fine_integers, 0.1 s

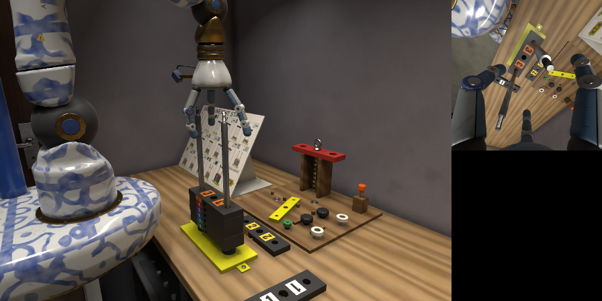R 349 -49 297, -1 1 -100, 100 3 -1, 129, tips 0 -48 150, 73 42 146, -73 42 146. Base. Camera 21 -615 431, 52 81 -28, 84 -54 -3
34873,-4865,29651,-21755,-22441,29,12856,0,-4819,15040,7326,4229,14565,-7274,4213,14605,0,0,0

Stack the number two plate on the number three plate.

36317,-4645,28917,-21851,-22346,31,12577,0,-4321,14941,7268,4229,14579,-7214,4156,14630,1,0,0
